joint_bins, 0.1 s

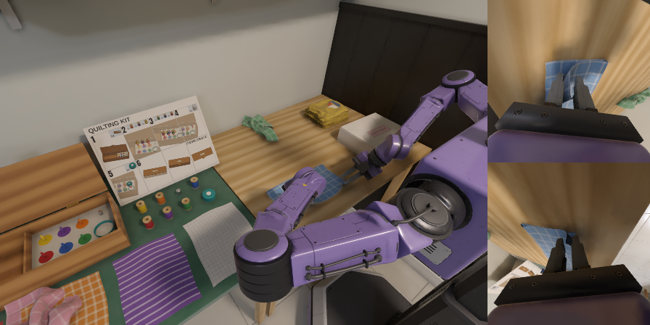R joints 94 44 59 140 -127 -61 36, 359 -33 30, 39 41 -83, -91 0 -42, 16. L joints 105 78 50 142 -114 -66 2, 396 222 28, 42 -14 -90, 91 0 42, 22. Torso joints 690. Base. Camera 11 646 717, 63 -39 -67, -54 -84 -2

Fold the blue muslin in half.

130 127 128 129 135 129 127 43 129 130 127 130 133 124 127 61 128 128 128 128
